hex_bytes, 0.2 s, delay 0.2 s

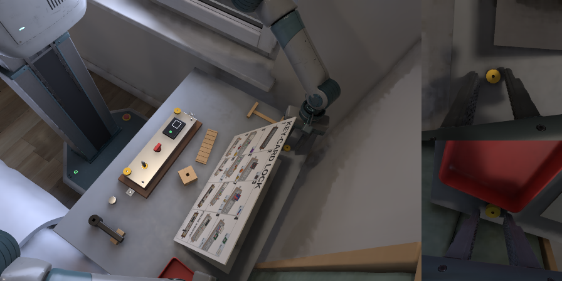R 69 821 -86, 43 89 -13, 29 0 96, 38. L 326 811 404, -4 99 -12, -96 -1 29, 40. Base. Camera 852, 5 89 45, 100 -5 0

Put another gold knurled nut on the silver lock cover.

8038038058078077FBB44800800800800800800AF4800800800
